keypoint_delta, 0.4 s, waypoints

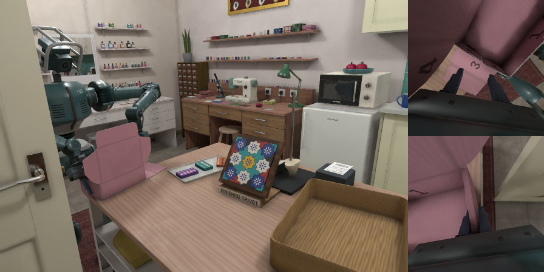R -492 533 1027, 42 86 -30, -59 1 -81, 13. L -338 460 1236, 0 100 0, -95 0 30, 56. Base. Camera 557, -1 29 96, 100 4 0

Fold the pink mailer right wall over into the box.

R499509500495498485510497506 L547516556494499455505500543 B500500500
